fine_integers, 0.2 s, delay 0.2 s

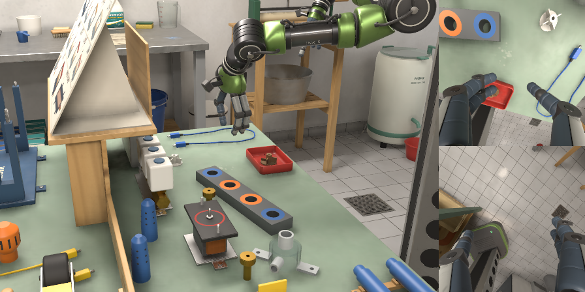R 327 -442 172, 16 -6 -99, -24 -97 2, 126, tips 0 -75 146, 12 74 147, -12 74 147. L 431 249 110, 0 1 -100, 76 -66 -1, 50, tips 0 34 145, 12 -34 147, -12 -33 147. Base. Camera 121 1376 548, 27 -88 -39, -96 -29 1
32666,-44243,17162,30641,-3667,2573,12610,0,-7485,14559,1152,7363,14674,-1151,7363,14674,43127,24928,10965,-28523,-13019,15,5036,0,3420,14500,1152,-3353,14652,-1152,-3299,14664,0,0,0

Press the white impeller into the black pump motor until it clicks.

32690,-44235,17153,30624,-3664,2587,12610,0,-7483,14560,1151,7361,14675,-1152,7361,14675,53660,27334,9086,-27540,-15068,-29,5082,0,3451,14574,1152,-3385,14674,-1152,-3372,14692,9,9,-1
